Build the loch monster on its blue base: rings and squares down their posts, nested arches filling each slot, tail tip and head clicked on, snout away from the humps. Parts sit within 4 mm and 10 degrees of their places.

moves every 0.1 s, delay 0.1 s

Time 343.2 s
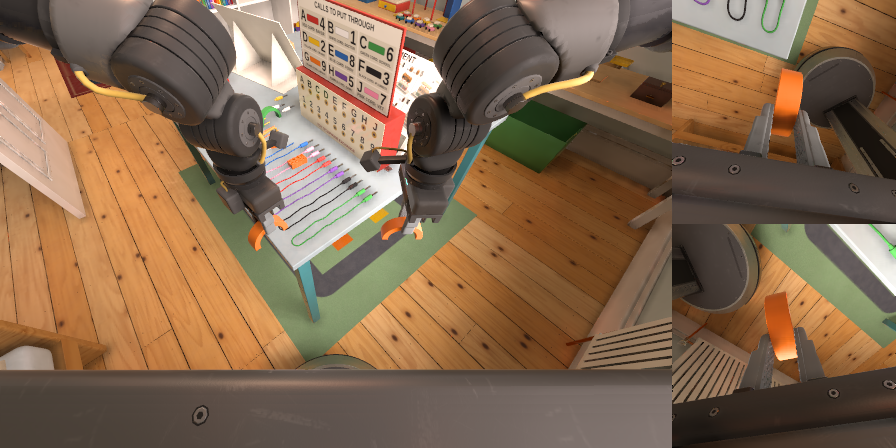C555 R528599317500600501499499600023e586508316 L461599316500600500571500430023e403507315 E500555

hold
hold
B501500495
B503500485
B505500473
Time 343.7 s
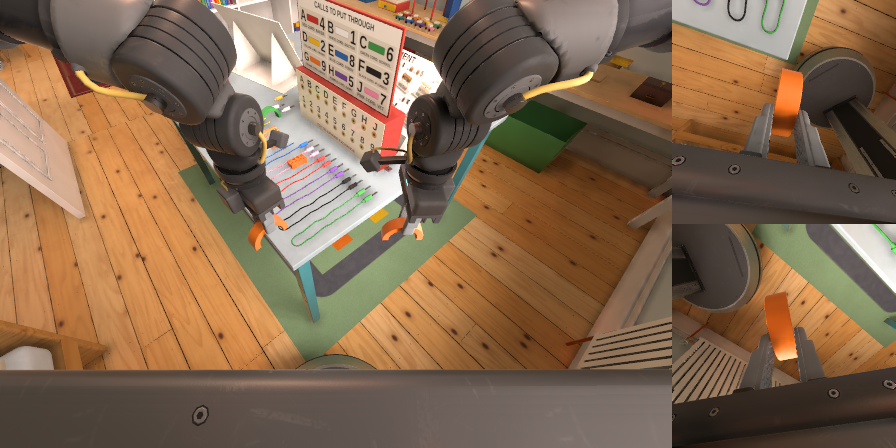C555 R529599316500600500499500600023e586508316 L461599316500600500571500430023e404507315 E500555

R502500501 B508500463
L502500500 B510500453
R502500500500501500500 B511499444
L501500500500501501500 B512499437
B514499431
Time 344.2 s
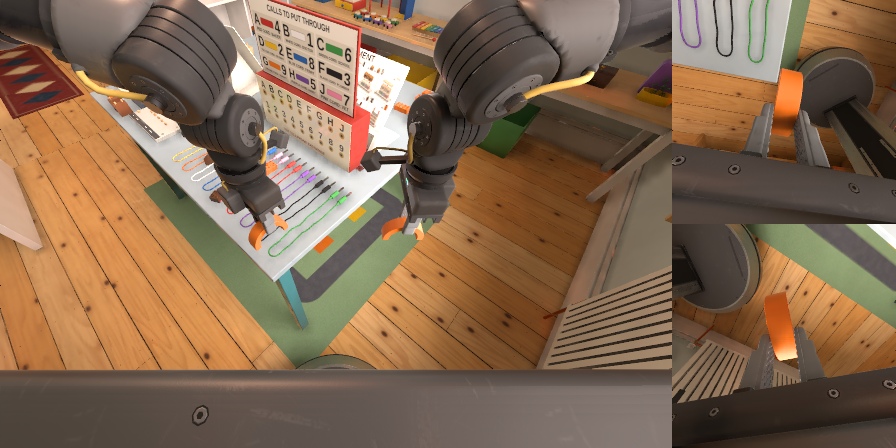C555 R529599316500600500500500600023e587508316 L461599316500600500571500430023e404507315 E500555

L501499500 B516499425
R501500500 B516499421
B516499419
L501500500 B516499419
B517499419
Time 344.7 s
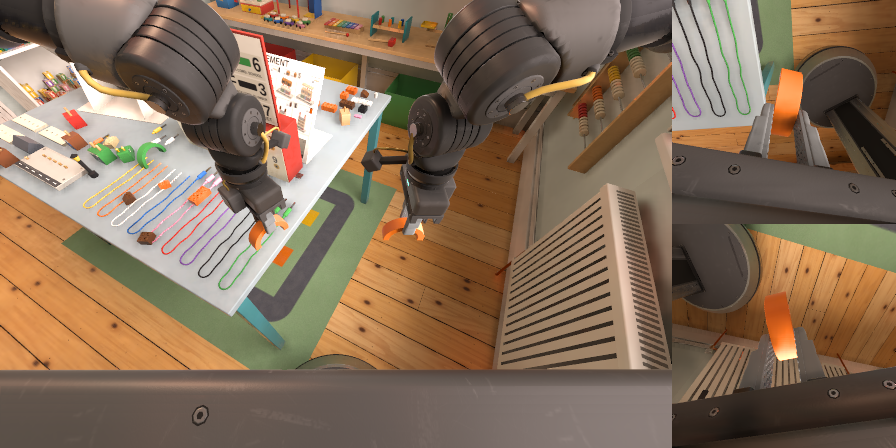C555 R529599316500600500500500600023e587508315 L461599316500600500570500429023e405506314 E500555

B516499423
B515499425
B514499431
B512499439
B511499448
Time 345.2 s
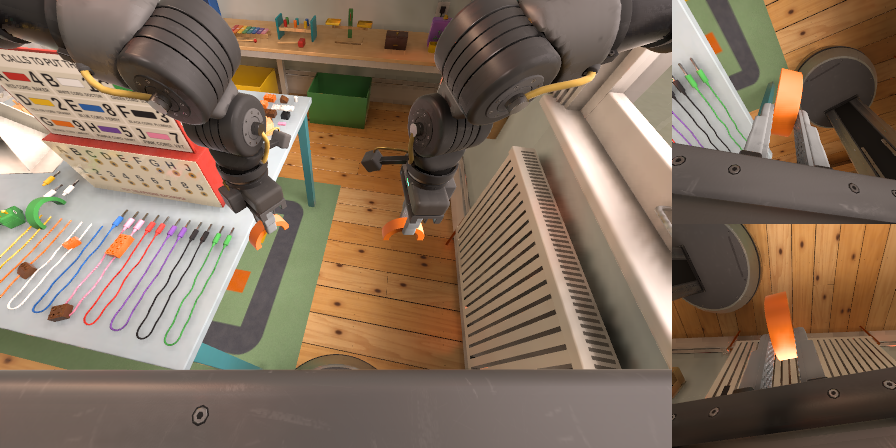C555 R529599316500600500500500600023e586508316 L461599316499600500570500429023e405506315 E500555

B509499458
L498500499 B507499467
R498500500 B504500478
B502500488
L499499498
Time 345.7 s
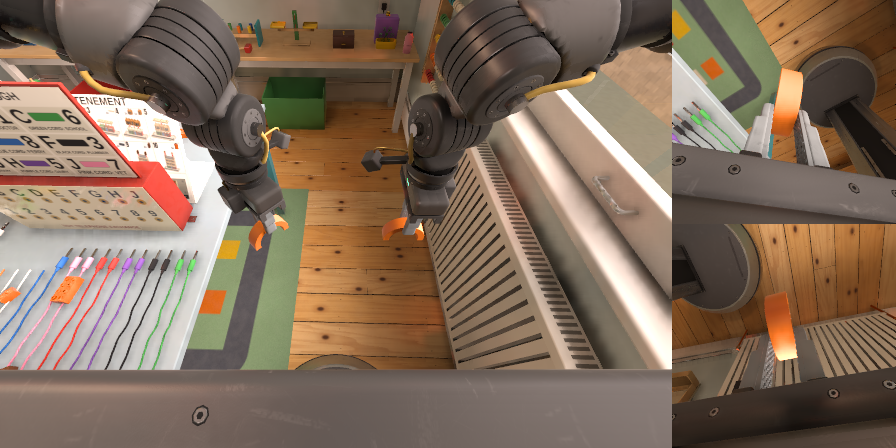C555 R529599316500600500500500600023e586508316 L461599316499600500570500429023e404506315 E500555

L499499499500499499500
R499499500500499500500
L500500500500500500500
hold
hold
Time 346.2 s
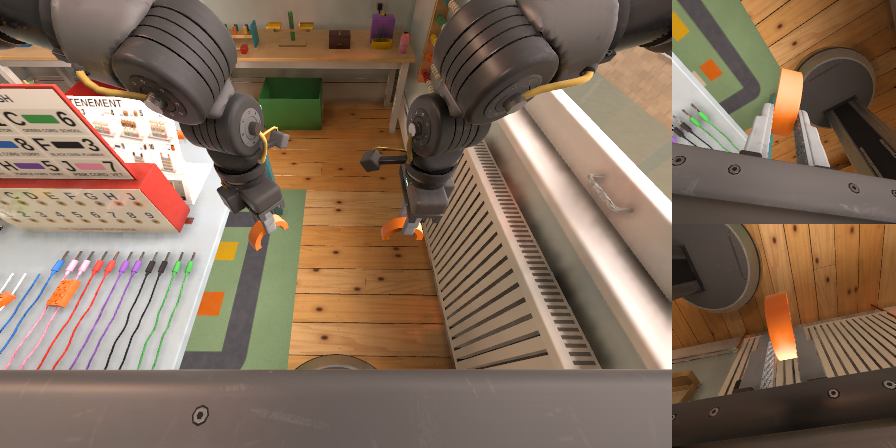C555 R529599316500600500500500600023e586508316 L461599316500600500571500430023e404507315 E500555

hold
B502500500
B506500500
B510500500
B514500500
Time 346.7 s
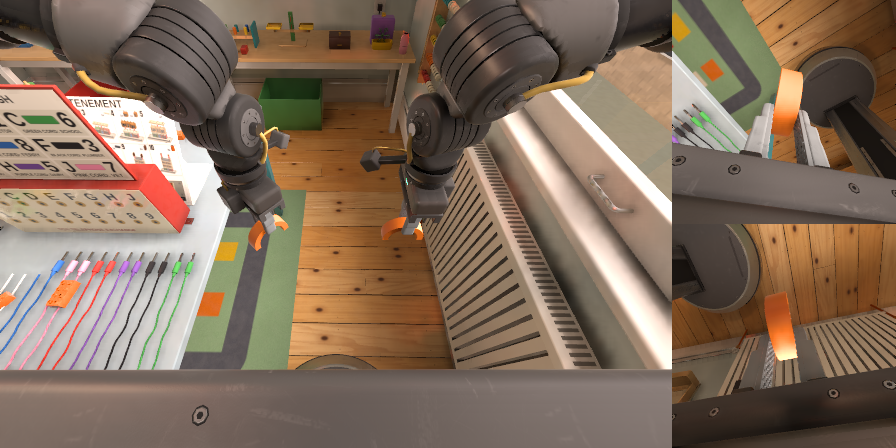C555 R529598317500600500499500600023e586508317 L461599316500600500571500429023e404506315 E500555

B518500500
B522500500
B526500500
B529500500
B533500500
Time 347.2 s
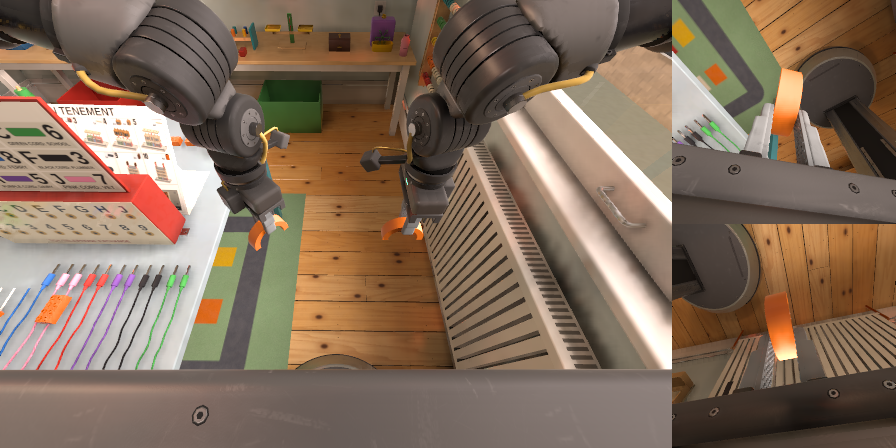C555 R529598317500600500499500600023e586508316 L461599316500600500571500429023e404506315 E500555

B536500500
B540500500
B543500500
B547500500
B550500500
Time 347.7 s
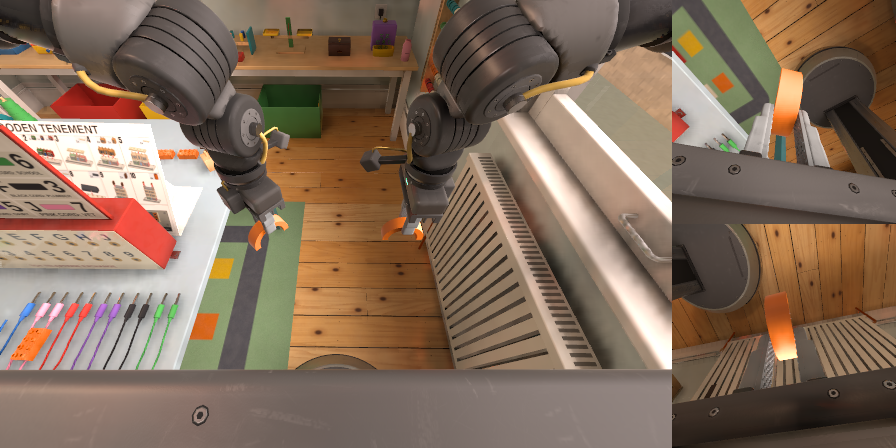C555 R529598317500600500499500600023e586508316 L461599316500600500571500429023e404506315 E500555

B553500500
B556500500
B559500500
B562500500
B563500500
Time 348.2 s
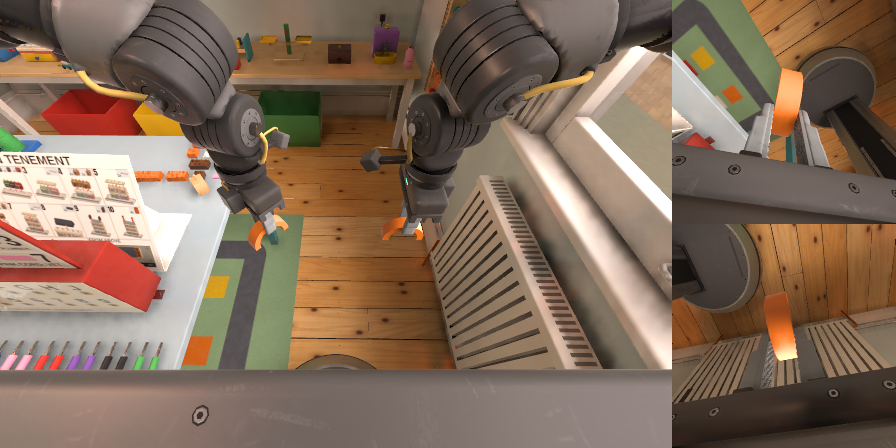C555 R529598317500600500499500600023e586508316 L461599316500600500571500429023e404506315 E500555

B565500500
B567500500
B569500500
B571500500
B574500499
